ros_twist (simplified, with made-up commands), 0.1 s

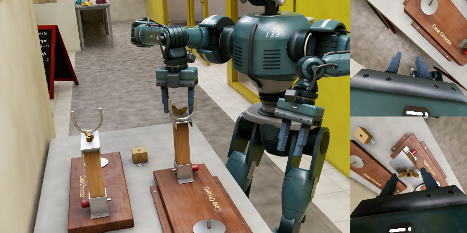R 490 -37 1071, 0 -1 -100, -41 91 -1, 62. L 443 288 1006, 35 -6 -94, -17 -98 0, 40. Base. Camera 1373 740 1477, -70 -63 -34, -65 76 -6

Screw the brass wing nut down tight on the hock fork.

right_twist: {linear: {x: 0.000, y: 0.000, z: 0.000}, angular: {x: 0.02, y: 0.03, z: 2.03}}
right_gripper: {position: 0.062}
left_twist: {linear: {x: 0.000, y: 0.000, z: 0.000}, angular: {x: 0.00, y: 0.00, z: 0.00}}
left_gripper: {position: 0.040}
cmd_vel: {linear: {x: 0.000, y: 0.000}, angular: {z: 0.00}}
